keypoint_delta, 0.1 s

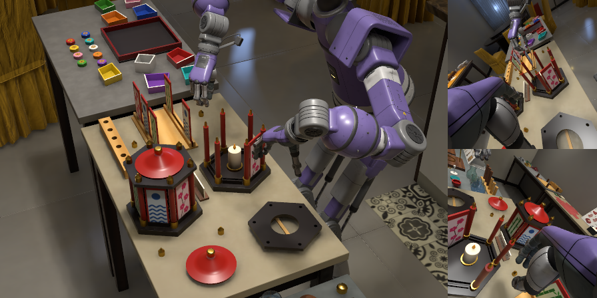R -72 1098 1659, 2 100 0, -42 1 -91, 22, tips 15 28 125, 24 65 125, 7 66 125, -10 40 66. L 124 1048 1291, 0 100 0, 69 0 -72, 96, tips 15 12 123, 21 -106 124, 4 -106 125, -13 -107 122. Base. Camera 1270, -1 61 79, 100 2 0

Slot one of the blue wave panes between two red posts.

R484506515508500501491500500t500500500i500500500m499500500r500500500 L500499500500500500500500500 B500500500
